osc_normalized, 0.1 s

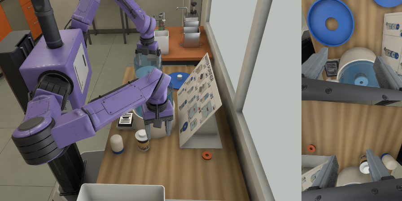R 429 -334 251, 0 0 -100, -99 -12 0, 58. L 427 145 245, 1 3 -100, 92 -39 0, 94. Base. Camera 394 -883 850, 2 77 -63, 100 -7 -5

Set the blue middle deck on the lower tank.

[0.000, 0.000, 0.000, 0.000, 0.000, 0.000, -0.24, -0.019, 0.042, -0.136, -0.006, 0.001, 0.000, -0.99, 0.000, 0.000, 0.000]
